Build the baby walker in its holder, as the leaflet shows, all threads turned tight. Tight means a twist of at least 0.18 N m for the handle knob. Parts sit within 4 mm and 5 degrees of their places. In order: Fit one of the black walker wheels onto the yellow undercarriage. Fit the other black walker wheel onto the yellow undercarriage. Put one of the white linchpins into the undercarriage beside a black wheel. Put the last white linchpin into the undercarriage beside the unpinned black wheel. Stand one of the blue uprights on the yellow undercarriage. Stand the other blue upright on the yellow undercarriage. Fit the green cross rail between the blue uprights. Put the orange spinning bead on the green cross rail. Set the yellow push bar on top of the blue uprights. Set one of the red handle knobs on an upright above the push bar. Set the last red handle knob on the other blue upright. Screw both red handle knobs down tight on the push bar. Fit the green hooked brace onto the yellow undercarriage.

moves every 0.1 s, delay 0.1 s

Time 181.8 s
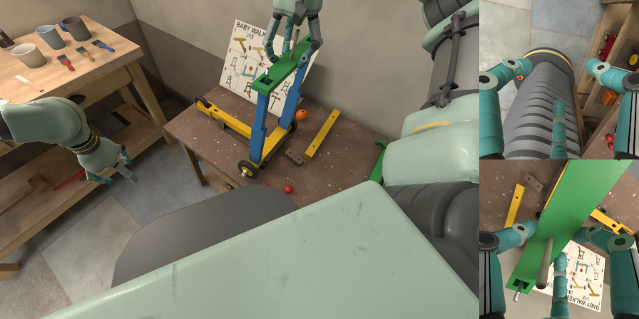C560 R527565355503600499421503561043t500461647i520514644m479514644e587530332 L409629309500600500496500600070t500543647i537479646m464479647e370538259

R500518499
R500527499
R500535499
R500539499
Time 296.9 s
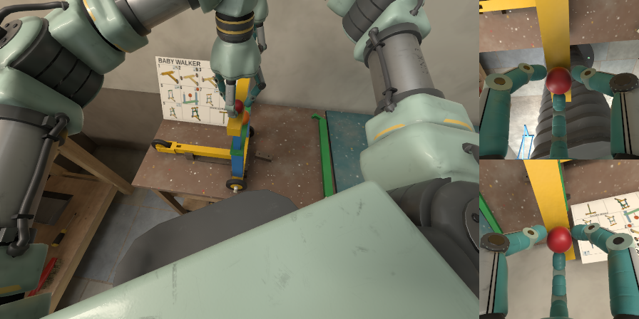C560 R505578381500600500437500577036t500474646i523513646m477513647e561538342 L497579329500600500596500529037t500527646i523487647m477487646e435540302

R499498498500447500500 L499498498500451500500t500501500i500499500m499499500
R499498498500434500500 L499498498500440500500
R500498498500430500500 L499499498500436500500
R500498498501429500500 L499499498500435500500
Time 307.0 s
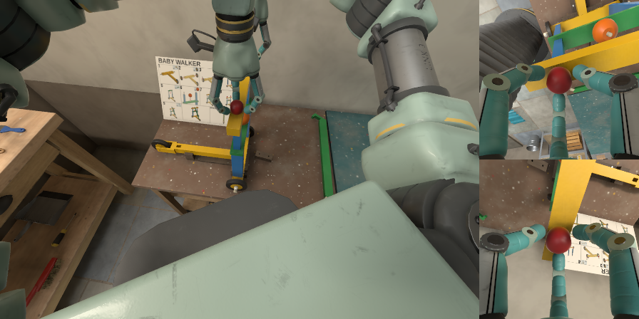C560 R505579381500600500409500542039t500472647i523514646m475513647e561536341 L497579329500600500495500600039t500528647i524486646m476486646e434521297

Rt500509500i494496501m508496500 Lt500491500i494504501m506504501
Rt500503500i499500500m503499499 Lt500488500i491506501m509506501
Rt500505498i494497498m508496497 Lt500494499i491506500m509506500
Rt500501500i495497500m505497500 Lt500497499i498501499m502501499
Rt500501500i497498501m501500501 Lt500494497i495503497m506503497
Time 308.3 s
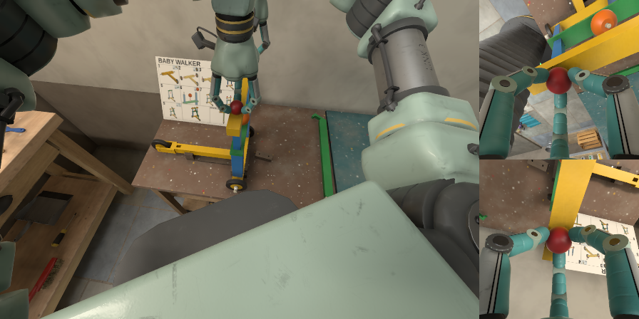C560 R505579381500600500409500543027t500478646i518511646m482510646e561536341 L497579329500600500518500598026t500521647i517487647m480492647e434524298

R499498498500501500500 L500499498501562500500i493511495m515501494
R499498498501502500500 L500499497500562500500
L499498497500562500500t500490496i494513495m516499494
L499498498500552500500
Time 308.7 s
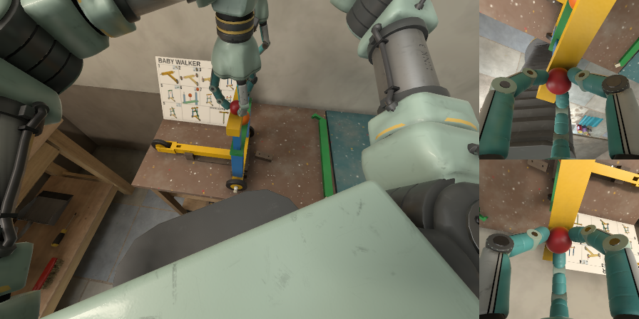C560 R505579381500600500410500544027t500478646i518511646m482511646e561536341 L497579329500600500576500565026t500520647i516485646m480494646e434533301

L499499499500534500500i494518494m514496496
Rt500506498m508494497 L499499499
hold
hold
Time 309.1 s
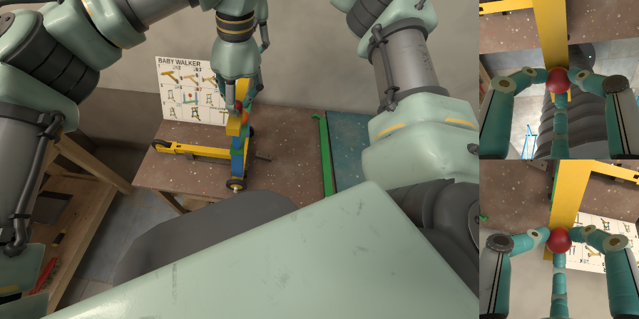C560 R505579381500600500411500545027t500478646i518511646m482511646e561536341 L497579329500600500597500526026t500520647i518487646m481492646e435539302

hold
Rt500503499i497498499m503497498 Lt500495498i496506498m507500498
Rt500500499i499500500m500500499 Lt500499500i499500500m500501500
Rt500498500i501501500m499501500 Lt500502500i501499500m499499500
Rt500497500i502501500m498501500 Lt500503500i503499500m498498500
Rt500497500i503502500m497501500 Lt500503500i504499500m497497500
Rm498501500 Lt500505500i505498500m496497500
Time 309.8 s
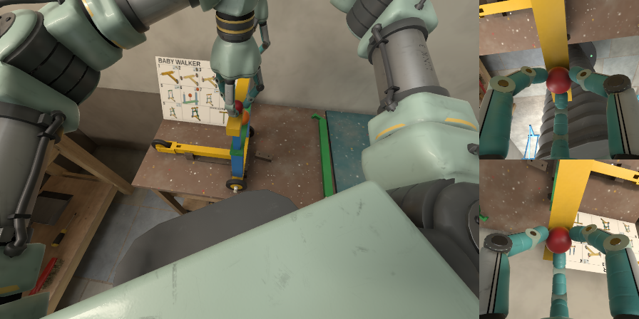C560 R505579381500600500411500545030t500476646i520512646m480512646e561536341 L497579329500600499597500525030t500523647i519486647m479491647e435539302

Ri501501500m498501500 Lt500504499i503500500m498497500
Rt500499500i501500500m498501500 Lt500502499
Ri501500500
hold
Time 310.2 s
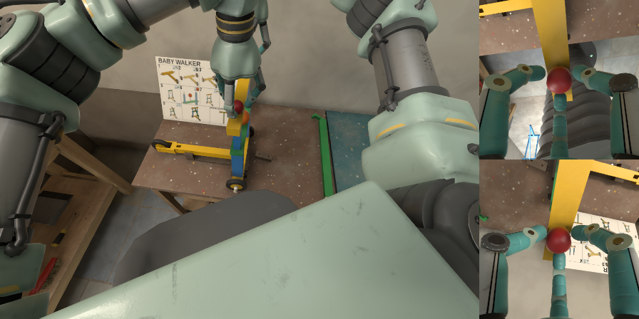C560 R505579381500600500411500545036t500474646i522513646m478513646e561536341 L497579329500600500597500524038t500527647i523486647m476488647e435539302

R500498498500499500500
R500498498500497500500 L499498498501498499500m500499500
R500498498500496500500 L499498498501497499500
hold
hold
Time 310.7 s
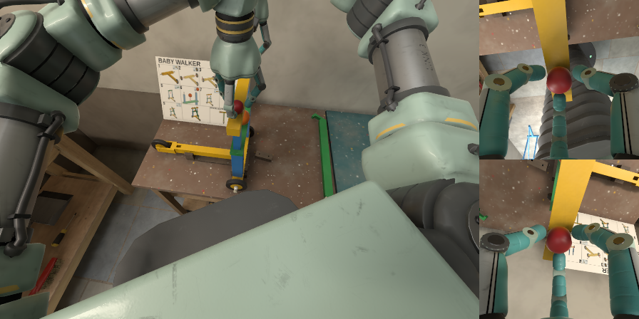C560 R505579381500600500410500543037t500473646i523513646m477513646e561536341 L497579329500600500597500526038t500527646i523486647m476487647e435539302

L500499498
hold
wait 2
Rt500504500i497498500m503498500 Lt500496500i496503500m504502500
Rt500511500i491495500m509495500 Lt500489500i491506500m510505500
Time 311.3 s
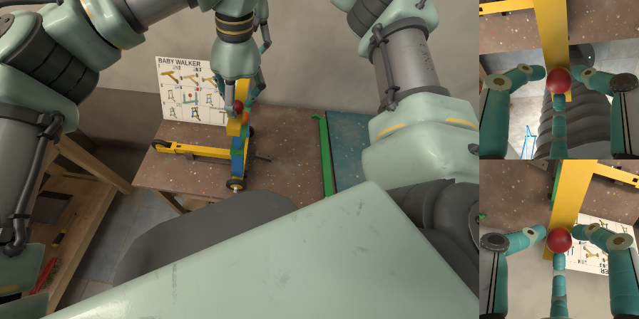C560 R505579381500600500409500541037t500474646i523513646m477513646e561535341 L497579329501600500596499527038t500527646i523486647m476487647e435539302

Rt500504499i495497498m506497498 Lt500496499i494504498m506503498
Rt500500501i500501500m502499500 Lt500499500i499501500m502501500
R499499498t500506498i493496497m507496497 Lt500494497i492505496m507504496
Rt500514495i484491493m515491493 Lt500486495i483510492m516509493
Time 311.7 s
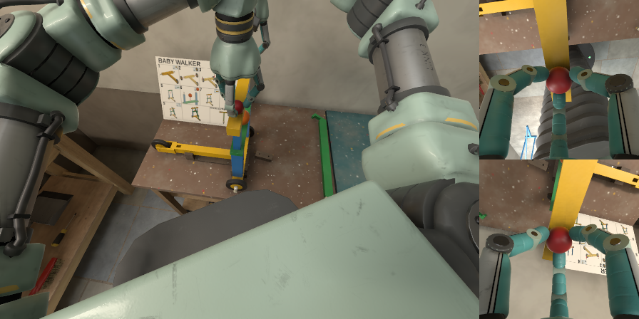C560 R505579381500600500409500541029t500477647i520511646m481511646e561535341 L497579329501600500596499527029t500523647i520489647m480489647e435539302

Rt500517492i480488489m519489489 Lt500480491i476514486m524513486
Ri480488489m519489489
Rt500516492m519489489 Li477514486
Rt500516492
Rt500517492i480487489m520489489
Ri479487488
Rt500517491m521488488 L499498498500501500500
Rt500518491i479487487 L499498498500505500500
L499498498500511500500
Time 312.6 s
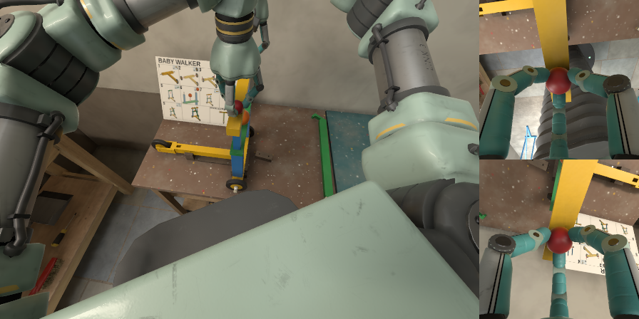C560 R505579381500600500409500542025t500480646i518511646m482510646e561536341 L497579329500600500596499527025t500520646i518489646m482490646e435539302

L500498498500516500500
R499498498500501500500 L500498498500518500500e503503501
R499498498500506500500 L500498498500518500500i479517486
R499498498500511500500 L499498498500518500500i480518486m525509486
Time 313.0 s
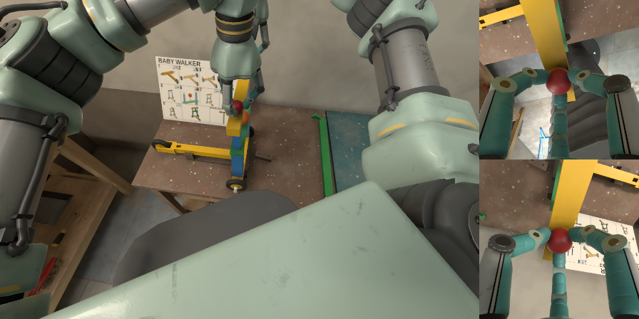C560 R505579381500600500409500542025t500480646i518511646m482510646e561536341 L497579329501600500599499511026t500520646i516487646m480492646e435540302

R499498497500515500500 L499498498500518500500
R499498497500517499500 L499498497500518500500i481520486m526507486
R499498497500518499500 L499498498500518500500i482521486m527506486
R499498497500518500500i476489487m518485488 L499498498500518500500
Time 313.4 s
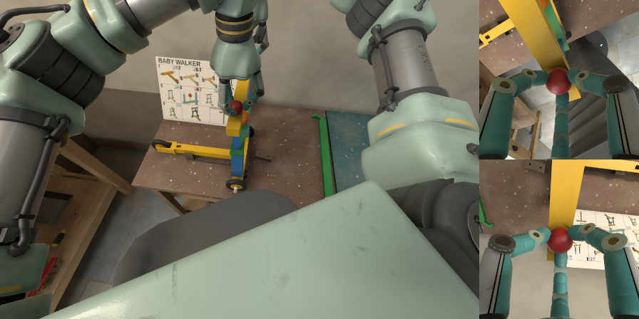C560 R505579381500600500417500556025t500480646i520508646m484512646e561536341 L497579329501600500600499492026t500520646i515485646m479494646e435541302

R499498497500518500500 L499498498500519500500t500484492i483523486m528504487
R499498497500518500500i474492487m516483489 L499498498501518500500i483524486m529503486
R499498497500519500500 L500498498501513500500
R499498497500519500500 L500498498501508500500i484525486m530501486
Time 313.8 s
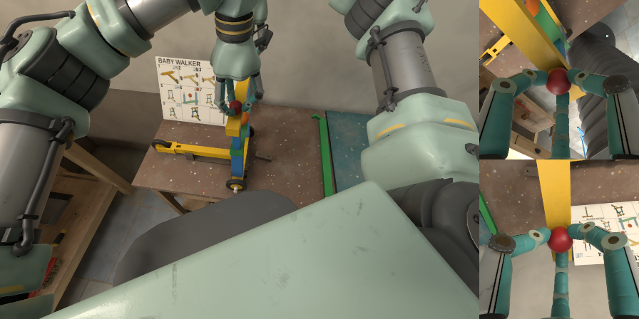C560 R505579381500600500429500570025t500480646i521507646m485513645e561537341 L497579329501600500596499473025t500519646i515486646m479494646e436543303

R499498497500519500500i474494487m515481489
R499498497500518500500 Lt499484492i485526486m530500486
R499498497500513500500i473495487m514480488
Lt499484492i485526486m531499486
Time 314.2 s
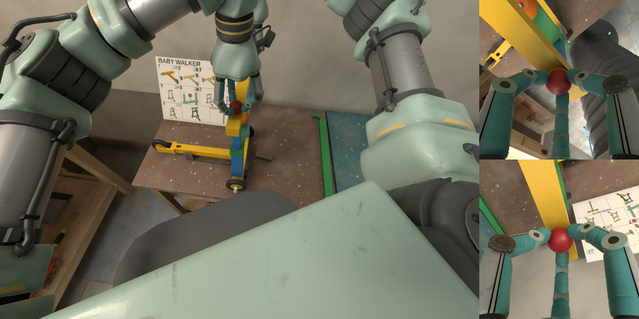C560 R505579381500600500444500583025t500480646i521507646m486514646e561538341 L497579329500600500595500470025t500519646i515486646m480493646e436544303

Rt501518491i472496487m513478488
hold
Lt499484492i485526486m530500486
Rt501518491i472497487m513477488
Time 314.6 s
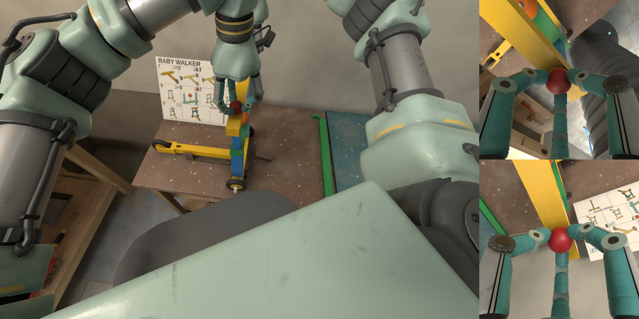C560 R505579381500600500447500585025t500480646i521507646m485513646e561538341 L497579329500600500595500470025t500519646i516487646m481491646e436544303

hold
Rt501518491i471498487m512476488 Lt499484492i485526486
Rt501509496i486496495m508489495 Lt500491496i491513494m514504494
Rt500501500i500499500m501500500 Lt500499500i499500500m500501500
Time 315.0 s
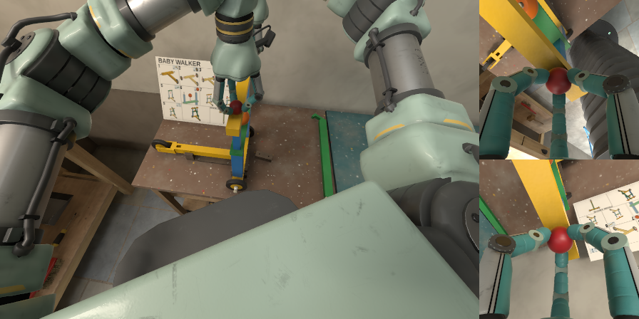C560 R505579381500600500447500585025t500480646i520508646m485513646e561538342 L497579329500600500595500470025t500520646i517488646m482489646e436544303

Rt500499500i501500500m499501500 Lt500501500i501499500m499500500
Rt500498500i502502500m498501500 Lt500502500i502499500m498498500
Rt500496499i503502499m497501499 Lt500503500i503499500m498498500
Rt500493500i505505500m494501500 Lt500506500i506498500m496496500
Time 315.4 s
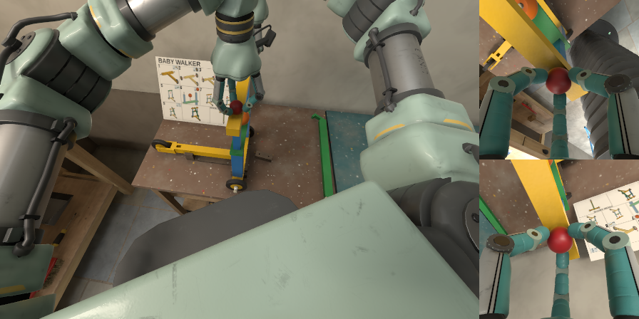C560 R505579381500600500448500585030t500477647i522508646m483516646e561538342 L497579329500600500595500469030t500522646i518486647m479489647e436544303

Rt500494500i503505500m492500500 Lt500506500i506499500m496497500
Rm494499500
Ri500503500m497499500
hold
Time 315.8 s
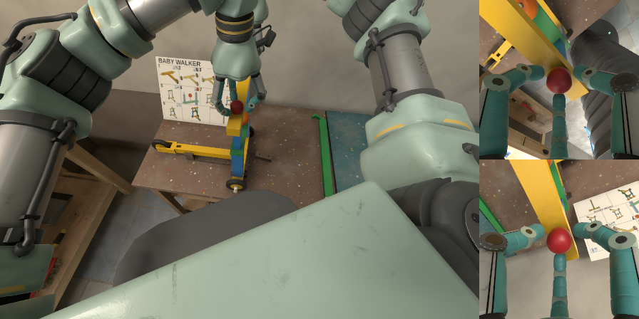C560 R505579381500600500448500585042t500471647i526513646m475515646e561538342 L497579329500600500595500469041t500528646i524485647m475486647e436544303

Li501501500
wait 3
R499496498 L499497498
R499493498 L499494498
R499486498 L499488498
R500478498 L499481498
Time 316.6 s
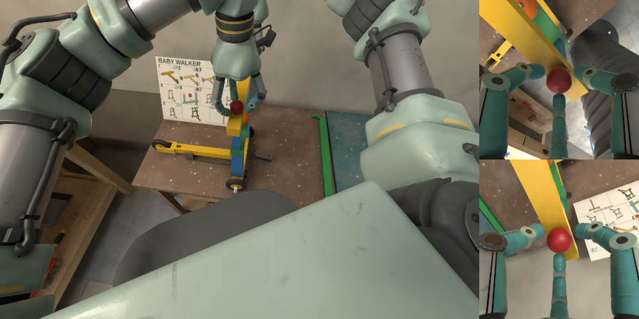C560 R505578381500600500448500585042t500471647i526514646m475515646e561538342 L497578329500600500595500469042t500529646i525486647m475485647e436543303

R505471499499499500500 L499472498
R512468500498497500500 L499464498
R524472502497494500500 L500460498
R537480503496490499500 L500460498
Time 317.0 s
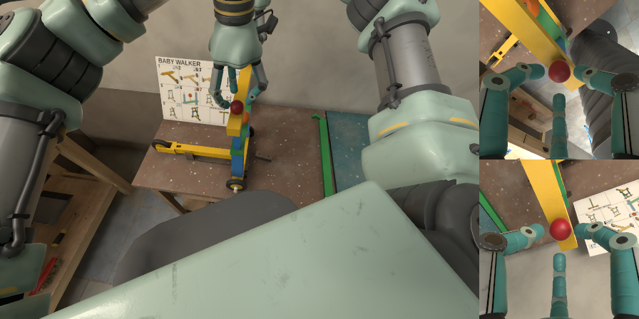C560 R506571381500600499447501585042t500471647i526514646m475515646e560532340 L497571329500600500595500469042t500529646i525486647m475485647e437537302

R551495504494487499500 L500465498
R561511503493483499500 L500472498
R568526501492482500500 L499481498
R569537499493481500500 L499489498
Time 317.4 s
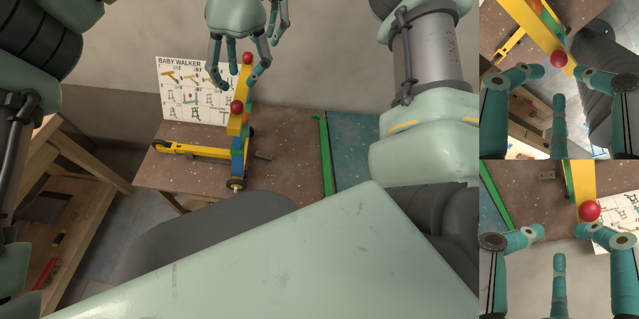C560 R520568383501600493437506577042t500471647i526514646m475515646e568528338 L497560329500600500595500469042t500529646i525486647m475485647e438527300

R568544496494481501500
R565549494495481501500
R563553492497482501500
R560556491498483502500 L499499498
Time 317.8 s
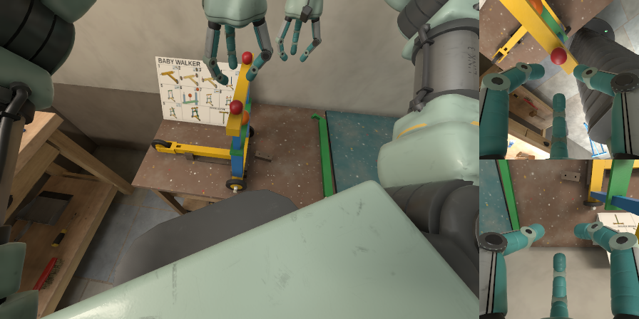C560 R542581382502599487422510561042t500471647i526514646m475515646e583535335 L497557329500600500595500469042t500529646i525486647m475485647e438524299

R558559490500483502500
R555562489502483503500
R553564488504483502500
R550565486505484503500
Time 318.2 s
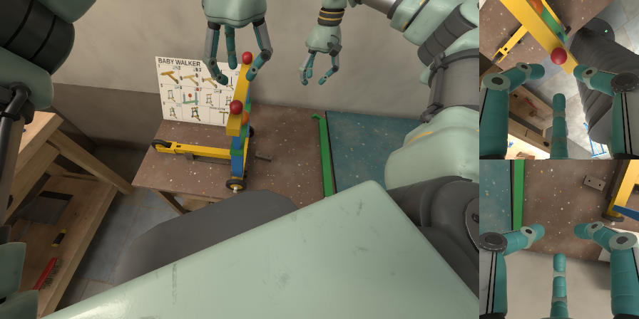C560 R561600380503599486411509545042t500471647i526514646m475515646e598545328 L497557329500600500595500469042t500529646i525486647m475485647e438524299

R547566485506485502500
R544568485507486503500
R541570484507487502500
R539571484507488502500
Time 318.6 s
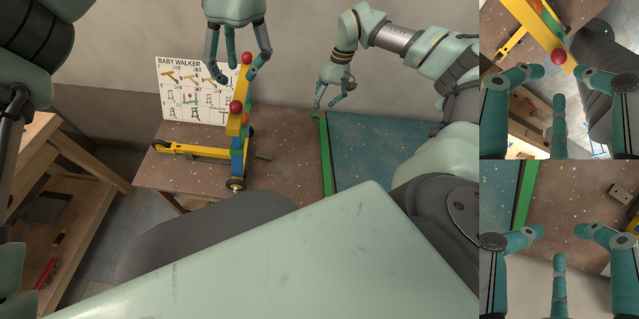C560 R577622376502600492404504529042t500471647i526514646m475515646e610556319 L497558329500600500595500469042t500529646i525486647m475485647e438525299

R537572483506491502500
R535573483505494501500
R532573483503496501500
R529571484
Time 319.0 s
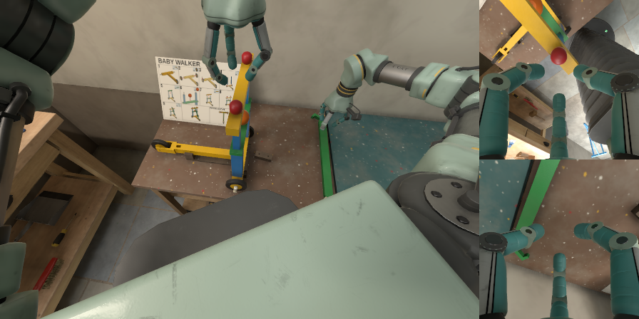C560 R589646372500600498402500518042t500471647i526514646m475515646e616563312 L497558329500600500595500469042t500529646i525486647m475485647e438525299

R524565485
R519556487
R514543490
R508529494
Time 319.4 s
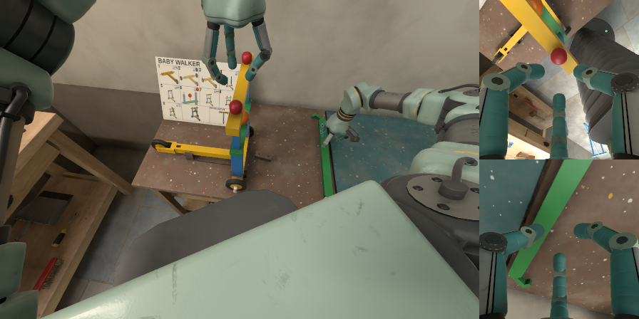C560 R597668368499600499401500516042t500471647i526514646m475515646e616571310 L497558329500600500595500469042t500529646i525486647m475485647e438525299

R504517496
hold
hold
hold
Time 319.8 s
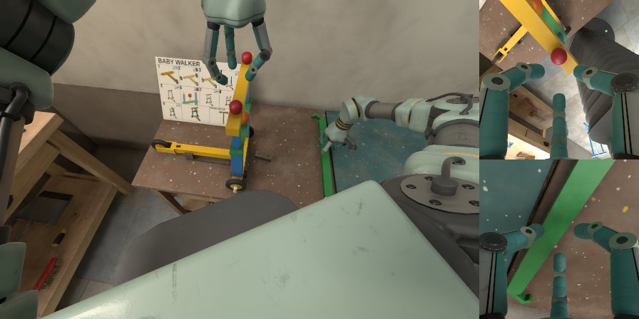C560 R600676366499600500401500516042t500471647i526514646m475515646e614575311 L497558329500600500595500469042t500529646i525486647m475485647e438525299

hold
hold
hold
R499497499
hold
hold
R500498499
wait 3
Rt500491500i507505500m492504500
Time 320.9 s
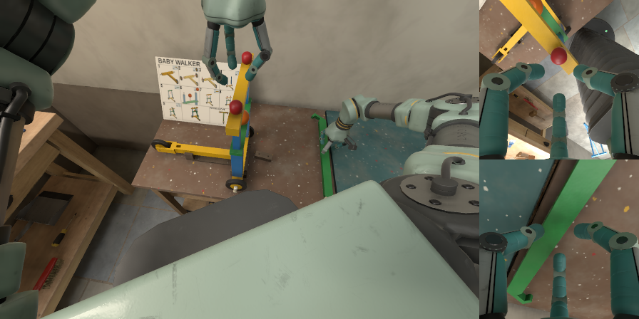C560 R600676367500600500401500516042t500471647i526514646m475515646e614575311 L497558329500600500595500469042t500529646i525486647m475485647e438525299

Rt500487500i510507500m489506500
Rt500489500
hold
hold
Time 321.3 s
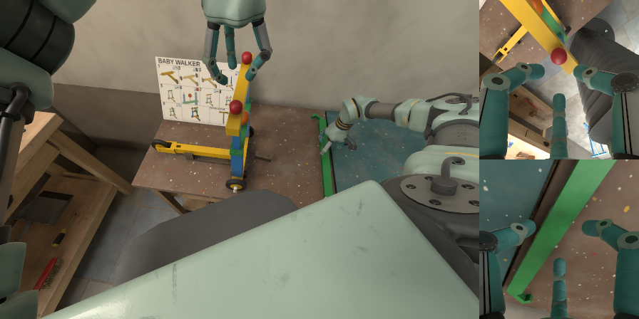C560 R600676367500600500401500516065t500459647i534520646m466520646e614575311 L497558329500600500595500469042t500529646i525486647m475485647e438525299

Ri501500500
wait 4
R499499499
R498502498
R498507498500500499500
R498513498
R498518498
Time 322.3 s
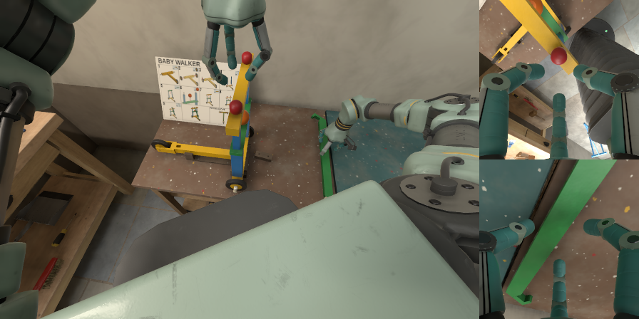C560 R600677367500600500401500516067t500458647i536521646m464521646e614576311 L497558329500600500595500469042t500529646i525486647m475485647e438525299

R498520498
R499517499
R499513499
R499507499501501500500
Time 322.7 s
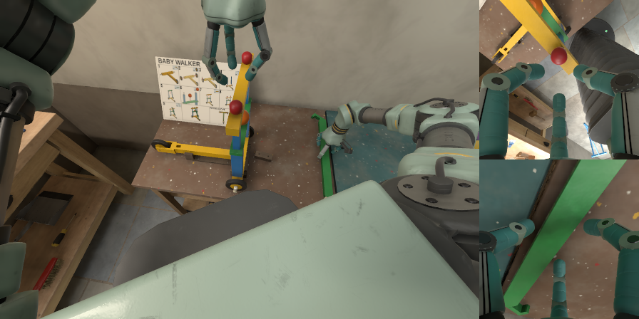C560 R599684366500600499401500516067t500458647i536521646m464521646e611580312 L497558329500600500595500469042t500529646i525486647m475485647e438525299

R499503498
hold
hold
hold
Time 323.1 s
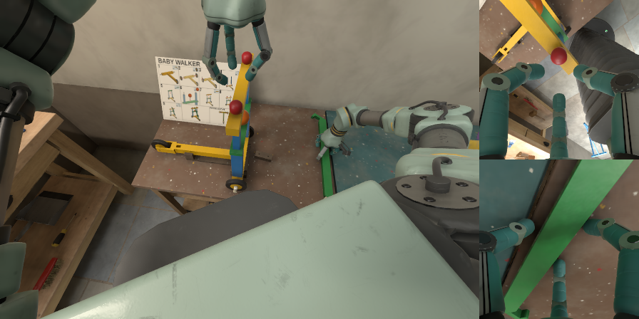C560 R599686366500600500401500517067t500458647i536521646m464521646e610582313 L497558329500600500595500469042t500529646i525486647m475485647e438525299

Rt500504500i497498500m503498500
Rt500512500i490494500m510494500
Rt500512500
Rt500512500i490494500m510494500
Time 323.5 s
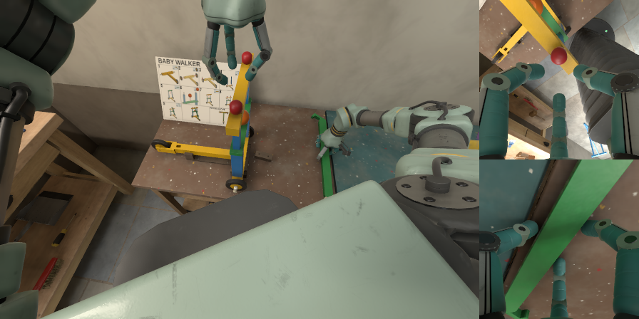C560 R599686366500600500401500517054t500466647i531518646m470518646e610582313 L497558329500600500595500469042t500529646i525486647m475485647e438525299

Rt500501500i499500500m500499500
Rt500504498i497497498m503497498
R499498499t500506497i495495497m505495497
R499494499
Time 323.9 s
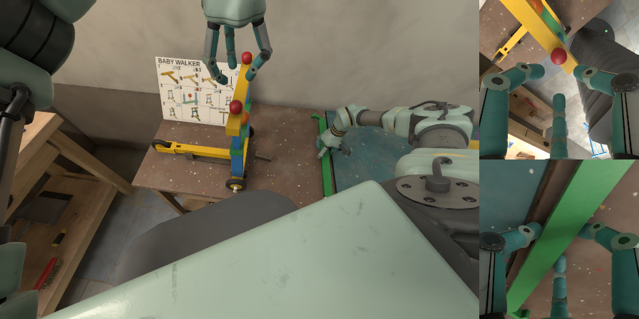C560 R599686366500600500401500517047t500468647i526516646m474516646e610582313 L497558329500600500595500469042t500529646i525486647m475485647e438525299

R500489499t500509497i494495498m507494498
R500481498m505494499
R500475498t500510498i496495499
R499474498t500509498i497494499
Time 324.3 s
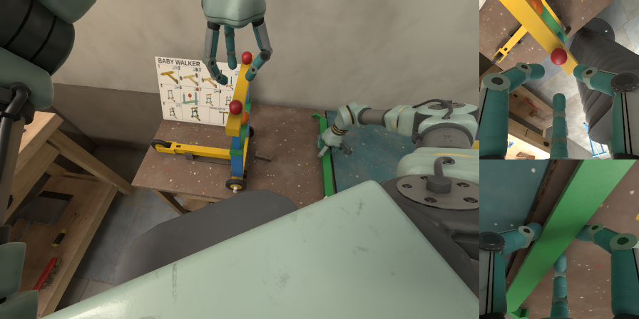C560 R599683366500600500401500517043t500468646i524516645m476515646e611580312 L497558329500600500595500469042t500529646i525486647m475485647e438525299

R499478499
hold
R499492499
Ri498493498m503493498
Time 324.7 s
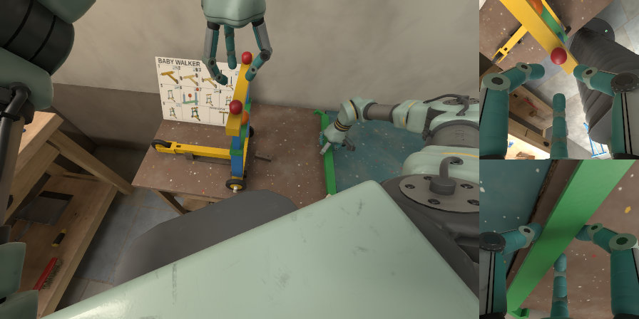C560 R599678366500600500401500517043t500468647i524515646m476515646e614576311 L497558329500600500595500469042t500529646i525486647m475485647e438525299

hold
hold
R498491500500497500500 L498499498501496498500t500504500i503498500m497498500
R497483502500494501500i498494499m502493498 L497499499501492496500t500513500i511493500m489494500
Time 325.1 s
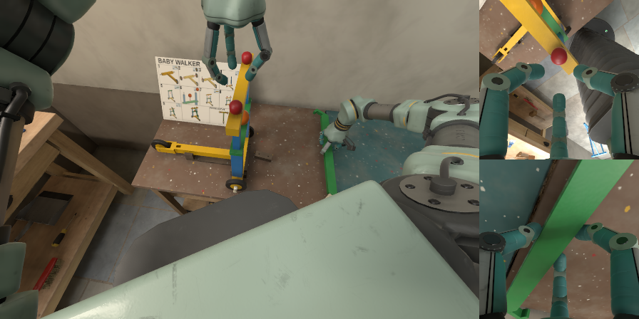C560 R599677366500600500401500517043t500468647i524515645m476515646e614576311 L497558329500600500595500469042t500529646i525486647m475485647e438525299

R494469505499489503500 L494500502503484492500
R491456508499485505500 L492500503504478489500
R488441512498479507500 L489501505505469484500
R485430515498474508500i499494499m501494499 L488502506505463480500e466530501
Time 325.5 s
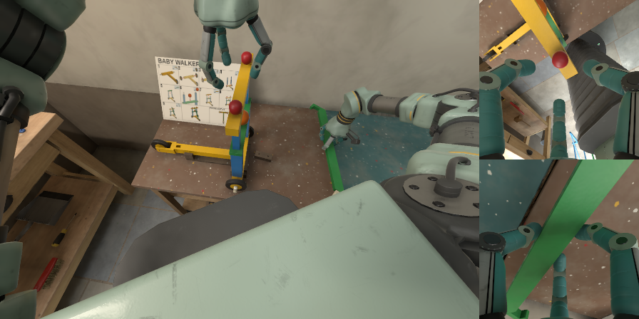C560 R597668369497600499400497505043t500468647i524515646m476515646e615573311 L495558330508600504599492485066t500541646i536479647m465480647e433527299

R482422516499471509500 L487503507504459476500
R480418515500469510500e500473505 L487504507503458474500
R478417512501468511500e499472505 L487505507501459473500
R476417509502467511500 L487505507498459471500
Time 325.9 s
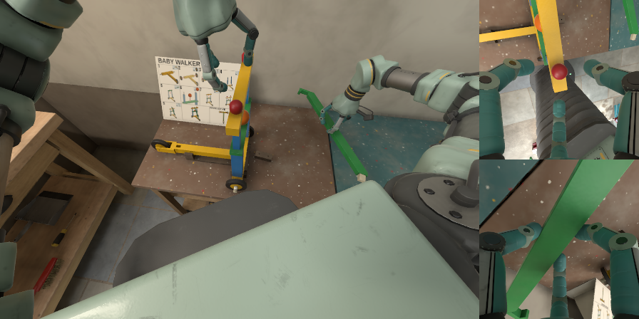C560 R592644374488599496404487474043t500468647i524515646m476515646e617564311 L492559333529594517590467528067t500541646i536479647m464479647e421536299

R473417507504467512500i494496498m506496498 L487505507496461469500
R471418505505466512500 L487505507494462468500
R469419503507465512500 L487506506492464467500
R467420501508465512500 L487506506490465466500e475554485
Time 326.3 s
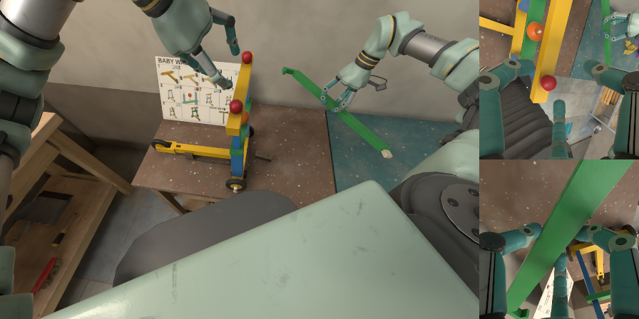C560 R584618377477597493423478441041t500468647i523515646m478515646e617556312 L489561337549582530555444563067t500541646i536479647m464479647e408550296

R465421500509464513500i497494498m503494498 L487507507488467464500e479558483
R464421498510464513500 L488507507486469462500e486562482
R462424496511463514500 L488507507484472461500
R460426495513463514500 L488507507483474460500
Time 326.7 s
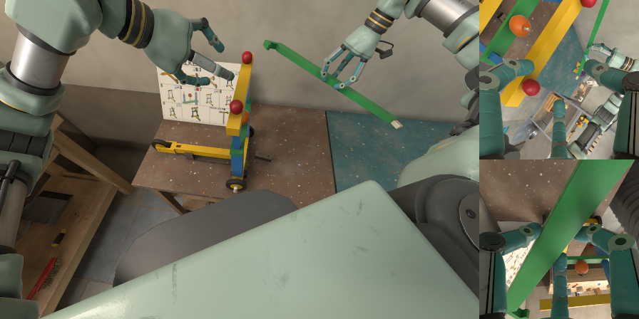C560 R572593377466594492455476414041t500468647i522515645m478515645e615549314 L486563340565564542504443582067t500541646i536479647m464479647e401567290

R459429493514463514500 L488507507482477460500
R458430492514463514500i498494498m501494498 L488507507481479459500
R456433491515463514500 L489507508480482458500e511563474
R455437490515463514500 L489507508479484458500e517562473
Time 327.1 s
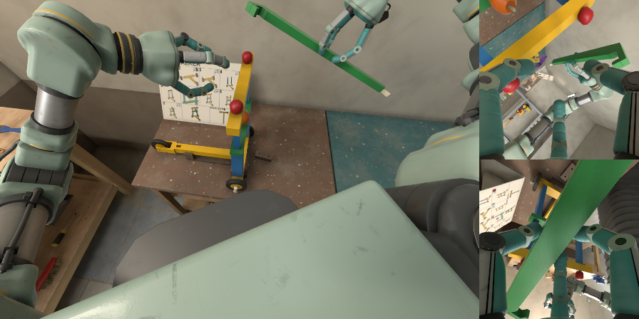C560 R559571375456589489497487401041t500468647i522515645m478515645e610542318 L483565343577541549461469587067t500541646i536479647m464479647e399587283

R453441490516464514500 L489508508478487457500
R452443489516464514500 L489508508477490457500
R451447488517464514500 L489508509477493456500
R449451488517464515500 L489507509476495456500
